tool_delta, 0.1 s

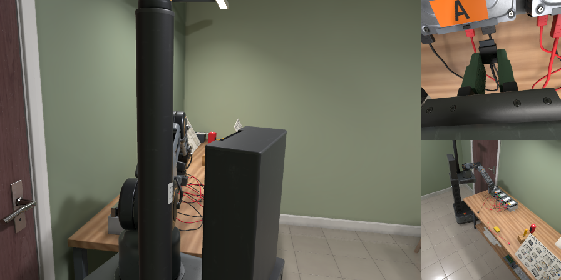R -139 499 1255, -17 99 1, 12 1 99, 20. Base. Camera 598, 1 20 98, 100 -3 0

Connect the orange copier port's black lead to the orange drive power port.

R501500500500500500480 B500500500
